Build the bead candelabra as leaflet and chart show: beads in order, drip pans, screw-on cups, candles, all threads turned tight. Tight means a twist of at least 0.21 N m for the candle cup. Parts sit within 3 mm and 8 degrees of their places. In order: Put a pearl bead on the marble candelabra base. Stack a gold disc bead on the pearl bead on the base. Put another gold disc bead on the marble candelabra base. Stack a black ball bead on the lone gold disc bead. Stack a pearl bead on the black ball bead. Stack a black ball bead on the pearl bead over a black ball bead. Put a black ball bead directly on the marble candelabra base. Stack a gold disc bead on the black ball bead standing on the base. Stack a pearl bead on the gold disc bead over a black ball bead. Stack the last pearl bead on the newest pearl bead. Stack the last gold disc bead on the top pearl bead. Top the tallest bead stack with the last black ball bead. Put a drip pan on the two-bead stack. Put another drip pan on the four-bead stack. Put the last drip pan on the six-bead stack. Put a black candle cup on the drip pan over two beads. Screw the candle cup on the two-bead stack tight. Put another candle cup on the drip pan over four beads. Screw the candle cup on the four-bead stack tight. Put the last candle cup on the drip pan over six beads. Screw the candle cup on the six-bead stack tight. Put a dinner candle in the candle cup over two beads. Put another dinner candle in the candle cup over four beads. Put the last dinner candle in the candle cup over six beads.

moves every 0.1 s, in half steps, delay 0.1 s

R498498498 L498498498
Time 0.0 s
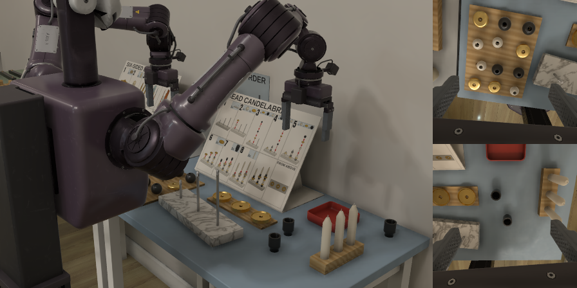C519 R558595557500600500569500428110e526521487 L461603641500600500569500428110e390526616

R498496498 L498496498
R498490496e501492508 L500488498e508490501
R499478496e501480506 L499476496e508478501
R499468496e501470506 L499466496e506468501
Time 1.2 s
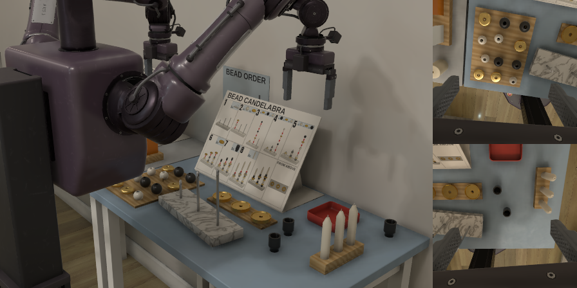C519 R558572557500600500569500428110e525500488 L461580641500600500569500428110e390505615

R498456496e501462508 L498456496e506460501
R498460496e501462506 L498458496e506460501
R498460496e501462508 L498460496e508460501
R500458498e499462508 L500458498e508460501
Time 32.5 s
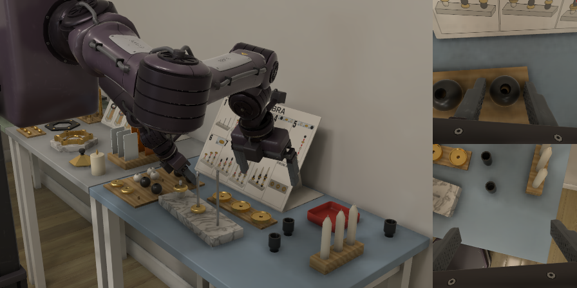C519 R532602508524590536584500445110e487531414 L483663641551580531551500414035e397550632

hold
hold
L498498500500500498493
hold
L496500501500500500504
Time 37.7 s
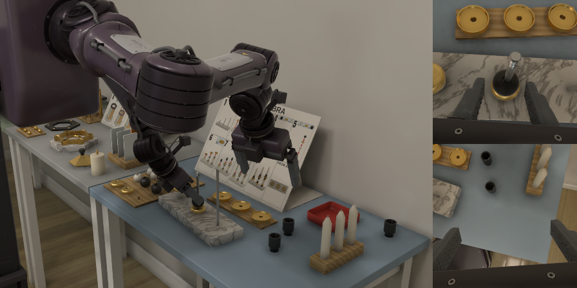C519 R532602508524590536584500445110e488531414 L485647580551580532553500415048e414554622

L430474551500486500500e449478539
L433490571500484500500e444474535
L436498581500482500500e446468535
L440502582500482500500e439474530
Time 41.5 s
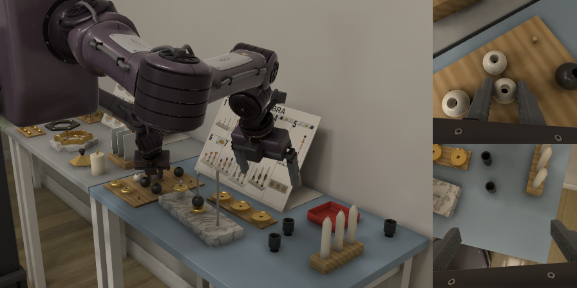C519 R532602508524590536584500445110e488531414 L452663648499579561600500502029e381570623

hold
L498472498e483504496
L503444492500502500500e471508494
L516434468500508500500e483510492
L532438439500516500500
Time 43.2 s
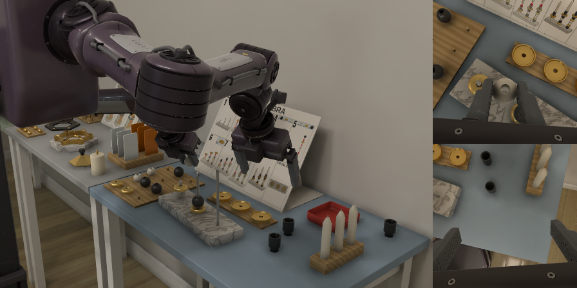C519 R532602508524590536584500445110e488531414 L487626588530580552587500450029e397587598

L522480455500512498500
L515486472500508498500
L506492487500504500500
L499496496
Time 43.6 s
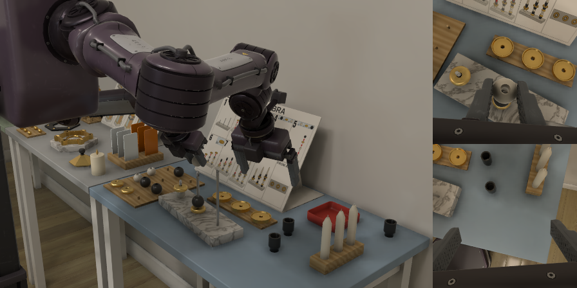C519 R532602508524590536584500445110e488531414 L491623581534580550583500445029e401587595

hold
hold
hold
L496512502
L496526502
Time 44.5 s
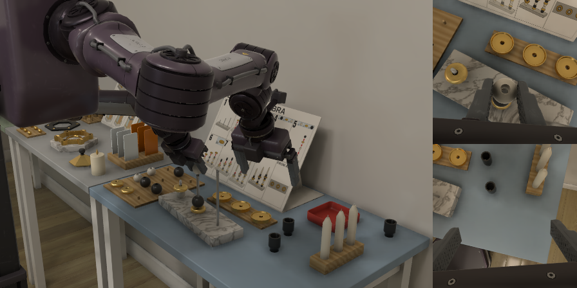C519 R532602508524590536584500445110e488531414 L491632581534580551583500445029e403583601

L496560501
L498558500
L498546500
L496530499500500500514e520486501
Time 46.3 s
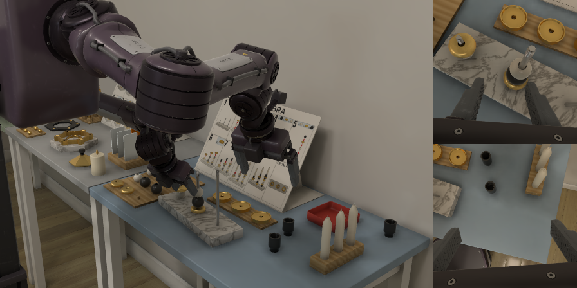C519 R532602507524590536584500445110e488531414 L478642579533580550583500445051e396580609

L438512585
L440518582
L442524578498500500500
L441530574e471420558
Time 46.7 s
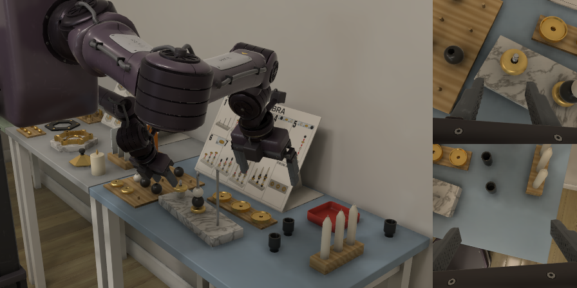C519 R532602508524590536584500445110e488531414 L464645598533580550583500445051e388565626

L448528565e475436542
L457524554e487448528
L469516540e496464517
L477512527e499476510
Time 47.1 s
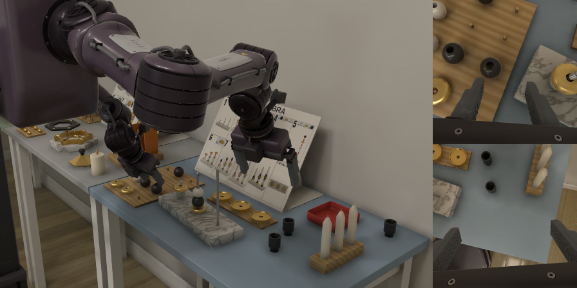C519 R532602508524590536584500445110e488531414 L455651612533580550583500445051e384553633

L487506512
hold
hold
hold
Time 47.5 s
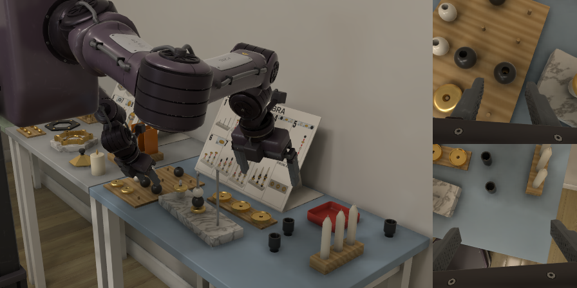C519 R532602508524590536584500445110e488531414 L453652614533580550583500445051e384551634

L505514509
L511532521
L513538525
L513536525
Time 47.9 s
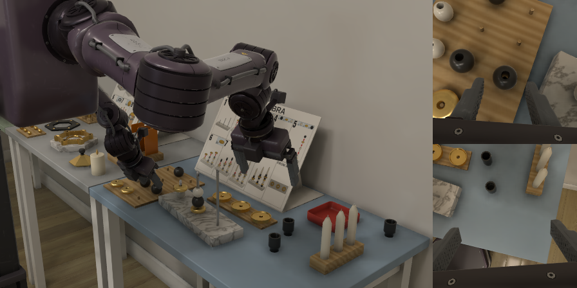C519 R532602508524590536584500445110e488531414 L455658618533580550583500445051e387552633

L510528519500500500500
L506518511500500500479
L501510506e514502496
L501506504
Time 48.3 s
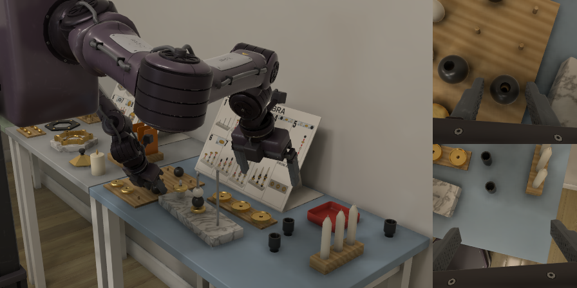C519 R532602508524590536584500445110e488531414 L457663620533580550583500445051e390554632

hold
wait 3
L496498501500500500493
L496498501500500500504
hold
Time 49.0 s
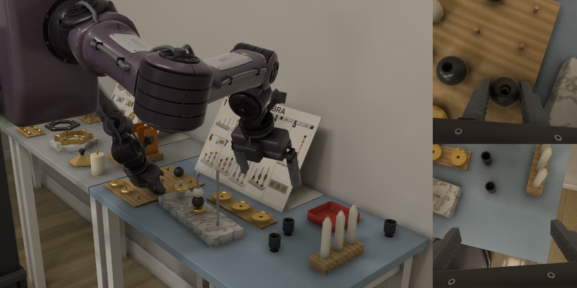C519 R532602508524590536584500445110e488531414 L457663621533580550583500445034e390554632

hold
L498476500
L501450496
L514434482500506500500
L528430466502512500500e497490504
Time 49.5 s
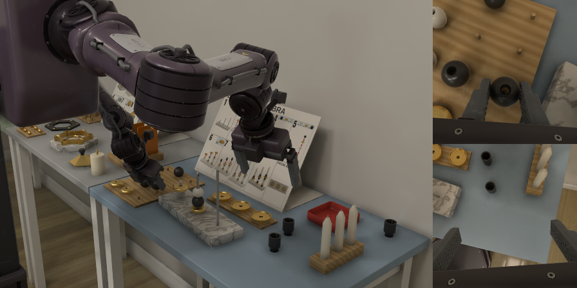C519 R532602508524590536584500445110e488531414 L458656620533580550583500444035e387551634

L542434452502516500500e516498500
L551442441500518500500e523512493
L553446439500520500500e527518488
L552446437500520498500e530518486
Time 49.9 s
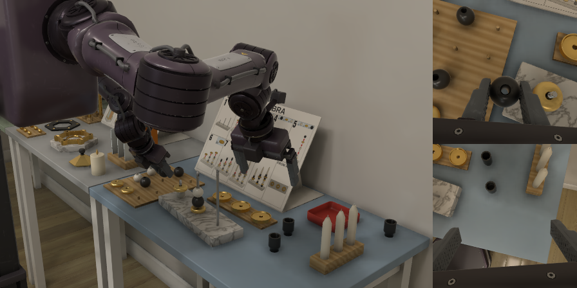C519 R532602508524590536584500445110e488531414 L468642609540580545575500434035e391553632

L552444437500520498500e536522481
L551444439500520500500e539526477
L549450439500520500500e543524474
L549454441500518500500e549520473
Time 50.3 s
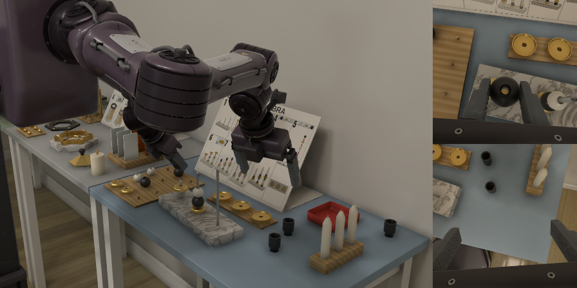C519 R532602508524590536584500445110e488531414 L480629594547580538563500423035e399558628

L543468446500516500500
L538482453500514500500
L528492466500510498500
L517496478500508498500
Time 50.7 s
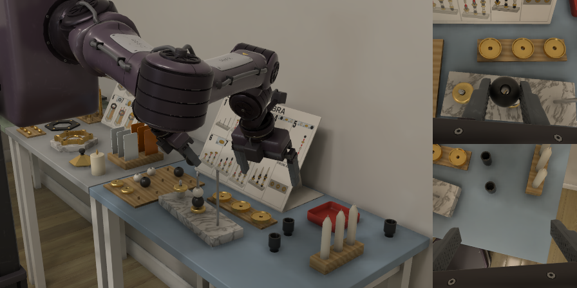C519 R532602508524590536584500445110e488531414 L490624583551580532554500416035e407560622

L505498489
L498498496
hold
hold
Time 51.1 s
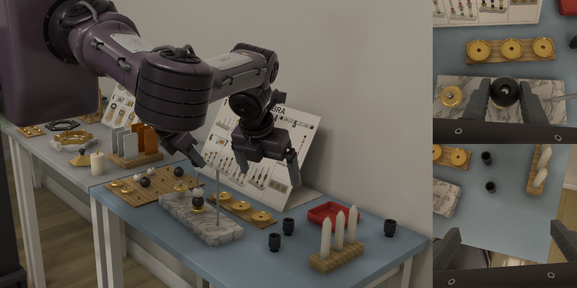C519 R532602508524590536584500445110e488531414 L491624581552580531551500414035e408560622

L498512500
L498522500500500502500
L498524500
L498528500e510488503
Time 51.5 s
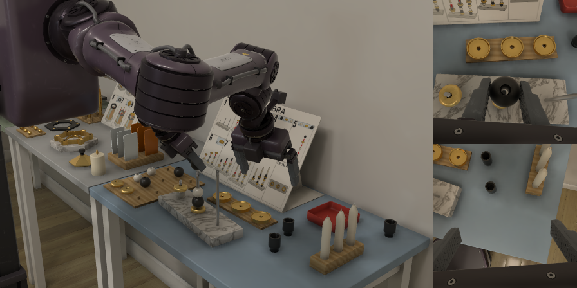C519 R532602508524590536584500445110e488531414 L492627581551580531551500414035e409560622

L496538501e513484504
L496548501e512488500
L496542501
L498530500500500498514
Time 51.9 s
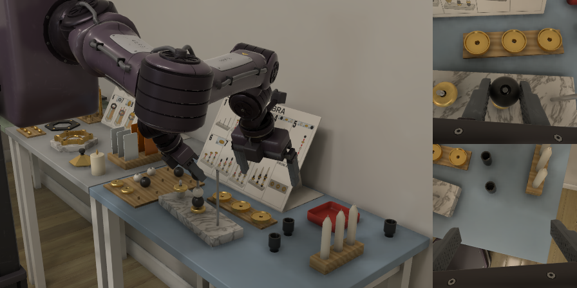C519 R532602508524590536584500445110e488531414 L491636581551580531552501414035e411558622

L498516498
L496506501
L496500501
L496500501
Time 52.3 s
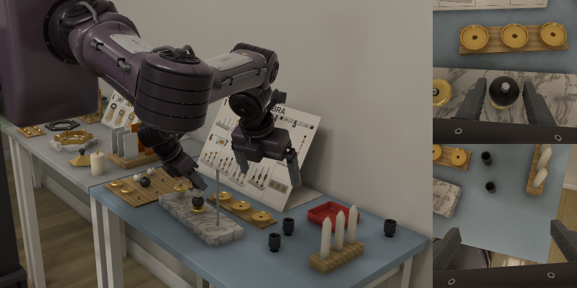C519 R532602508524590536584500445110e488531414 L492640581551580531552500414049e411557622

hold
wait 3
L476488487
L453478478
L441470498500496500500e464506515
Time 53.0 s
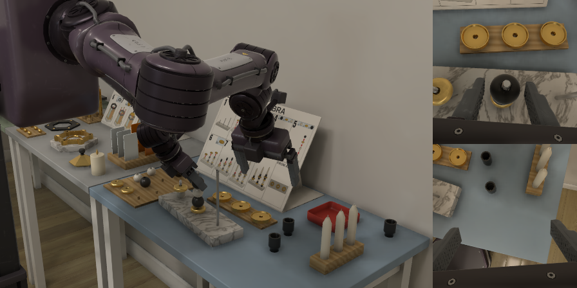C519 R532602508524590536584500445110e488531414 L488638579551580531551500414049e408559623

L442468532500492500500e453494524
L456484568500490500500e452472534
L472506594500490500500e458452538
L479520602500488500500e464450535
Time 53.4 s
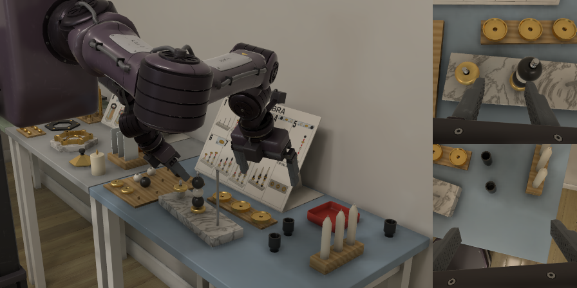C519 R532602508524590536584500445110e488531414 L478634589549580534556500417049e398553630

L479528602500488500500e465458527
L479530600500488500500e466466520
L478528598500490500500e468474514
L476528598500490500500e469480512
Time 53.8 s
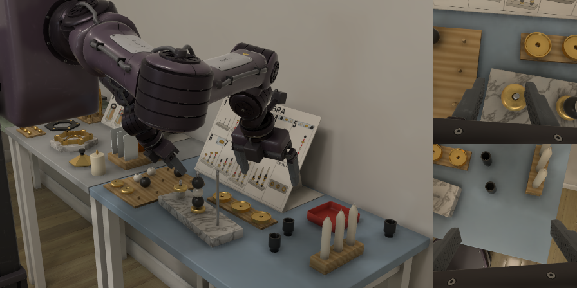C519 R532602508524590536584500445110e488531414 L474640611546580538564500423049e391545635

L477530600500488498500e473486508
L479528600500488498500e478492505
L478528596500490500500e482498502
L481524583500490500500e490500501
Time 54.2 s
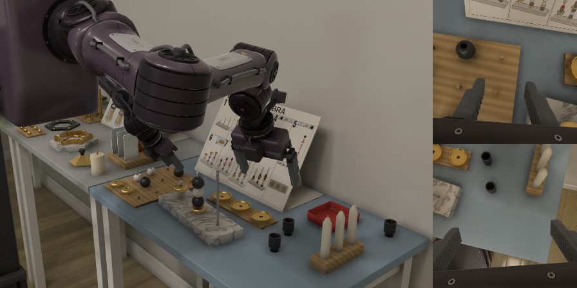C519 R532602508524590536584500445110e488531414 L470647634543580542570500429049e385543637

L484518567500492500500
L488512548502494500500
L490510532
L494504515500498500500
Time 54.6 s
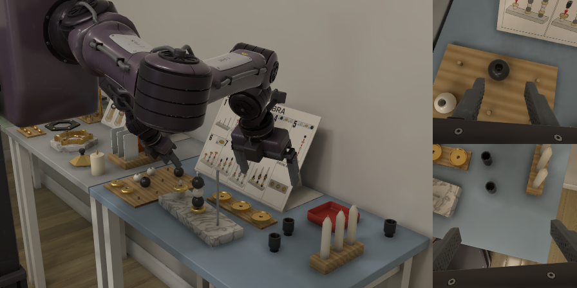C519 R532602508524590536584500445110e488531414 L468651647540580545574500433049e384543637

hold
hold
hold
L507514507
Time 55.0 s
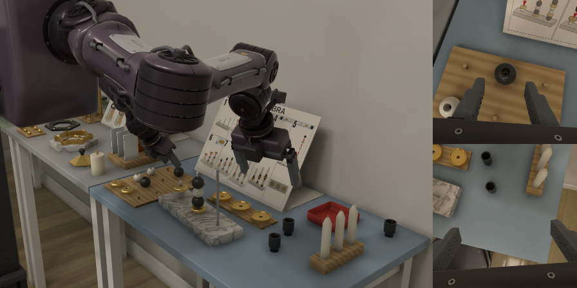C519 R532602508524590536584500445110e488531414 L467652649540580545574501433049e384543637

L514532516
L517538520500500498500
L516536518e533520488
L512526515
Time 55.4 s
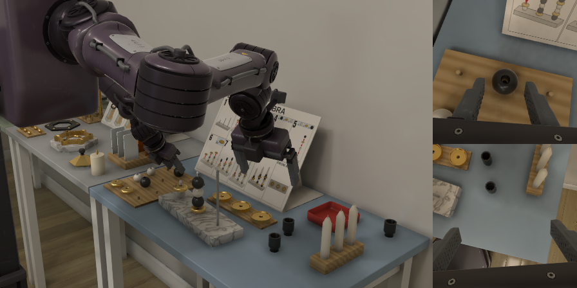C519 R532602508524590536584500445110e488531414 L471660653540580545574500433049e390548634

L507518509500500500481
L501510506
L500504502
L498502502
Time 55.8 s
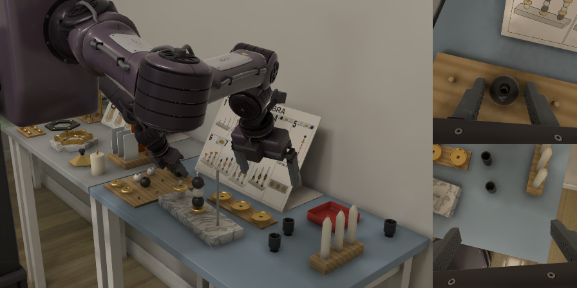C519 R532602508524590536584500445110e488531414 L473663654540580545574500433039e392550633

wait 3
L498500500500500500493
hold
L498500500500500500504
hold
L498494500
L498472498
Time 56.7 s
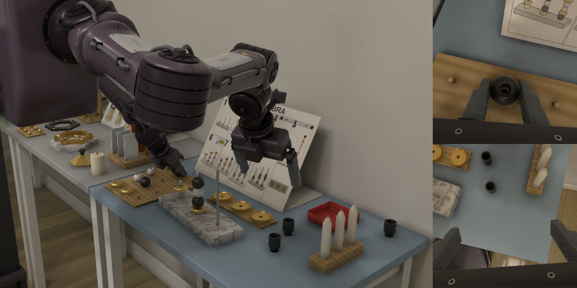C519 R532602508524590536584500445110e488531414 L473662654540580545574500433035e392550633

L501446492500502500500
L510434464500508500500e484466514
L520432437500516500500e495468511
L530440418500520500500e507474507
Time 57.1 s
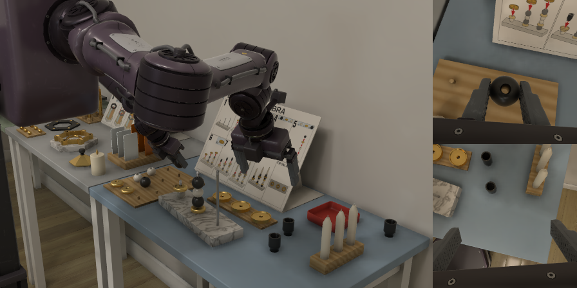C519 R532602508524590536584500445110e488531414 L475649647543580542570500428035e388543636

L533452409500520500500e516486502
L534456405500522500500e520490499
L534454405500522498500e522490499
L532454407500522498500e528492496
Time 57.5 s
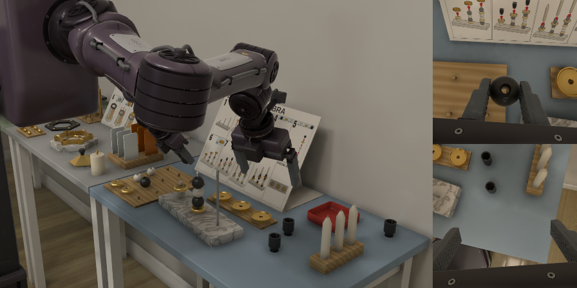C519 R532602508524590536584500445110e488531414 L483639626550580534557500418035e392540637

L530456407500522500500e535494493
L532454405500522500500e539494493
L532454405500522500500e543498488
L532454405500522500500e547498486
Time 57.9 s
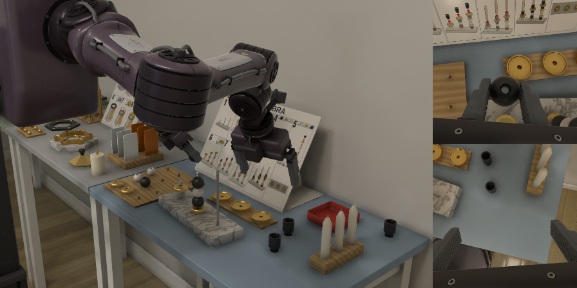C519 R532602508524590536584500445110e488531414 L490629604555580526542500409035e400538635

L530456405500522500500e550498483
L530456405500520498500e554498479
L530456405500522498500e555498475
L530460403500522500500e559500472
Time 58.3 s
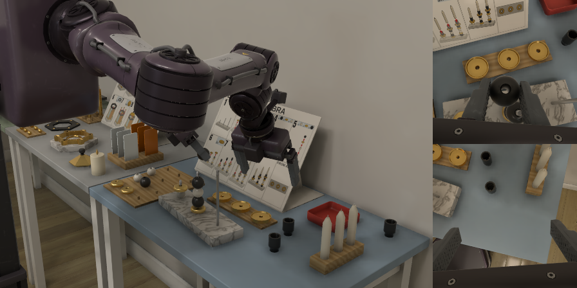C519 R532602508524590536584500445110e488531414 L497619583559579516526500404035e411538631

L530468405500520500500e560502468
L527478416500518500500e556502465
L521486429500516500500
L515490448500512500500
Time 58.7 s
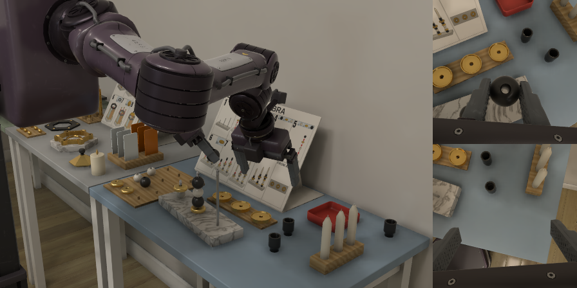C519 R532602508524590536584500445110e488531414 L504614564561579508512500401035e423538623

L508496467500508500500
L502498484
hold
hold
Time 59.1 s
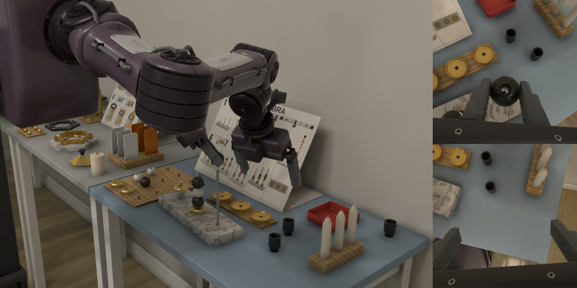C519 R532602508524590536584500445110e488531414 L505614559561579506509500400035e426539621

hold
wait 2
L498510498
L498522500500500498500
L496524501
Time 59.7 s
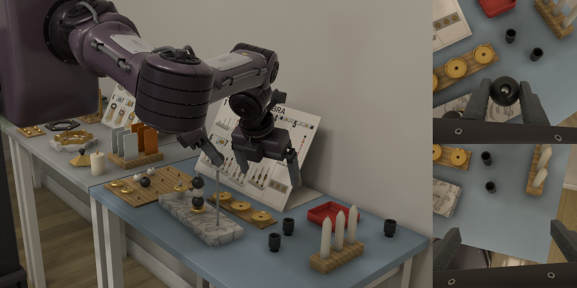C519 R532602508524590536584500445110e488531414 L505616559561579506509500400035e425540620

L496526501e502504498
L498544500e503512494
L498564500e505520489
L496578499e506524485
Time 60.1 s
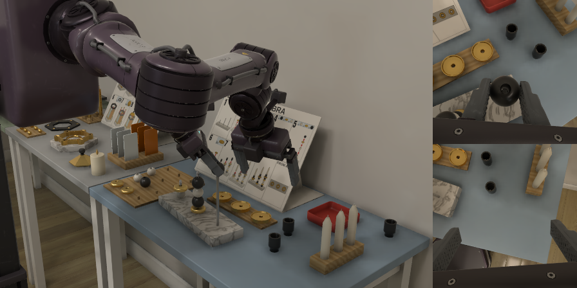C519 R532602508524590536584500445110e488531414 L505624559561579506509500400035e426543619

L496582499e508528481
L496584501e509530479
L496582501e511530474
L496572499e509530475
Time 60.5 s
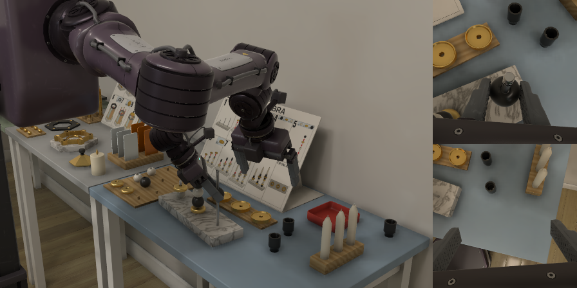C519 R532602508524590536584500445110e488531414 L505643559561579506509500400035e428550614

L496562501e507528475
L496546501e504522481
L496530501500500500514e504514485
L496516499
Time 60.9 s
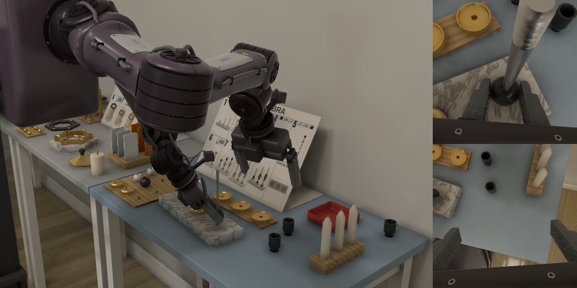C519 R532602508524590536584500445110e488531414 L505656559561579506509500400035e429555610

L498506500
L498502500
hold
hold
